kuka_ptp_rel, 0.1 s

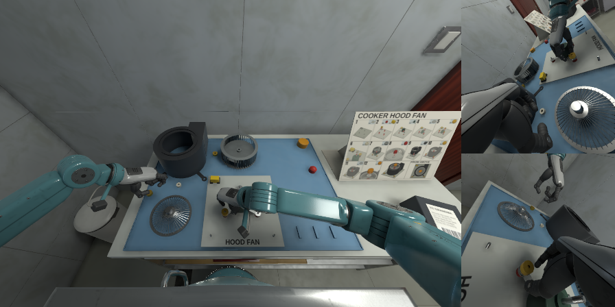R joints 45 28 -79 115 25 -63 33, 356 9 847, 0 0 -100, 62 78 0, 18, tips 15 24 125, 15 70 125, 7 43 75. L joints 13 61 -21 117 71 -57 -20, 399 273 903, 0 0 -100, -63 78 0, 16, tips 17 -25 107, 17 -69 108, 6 -44 74. Torso joints 351. Base. Head 0 49. Camera 132 -1 1404, 66 0 -75, 0 -100 0

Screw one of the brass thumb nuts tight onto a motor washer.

R: PTP_REL {A1 -1.10, A2 -1.78, A3 -0.63, A4 0.61, A5 -2.23, A6 -1.80, A7 1.41}
R: GRIP(17.2)
L: PTP_REL {A1 0.09, A2 -0.06, A3 -0.06, A4 0.03, A5 -0.10, A6 -0.08, A7 0.09}
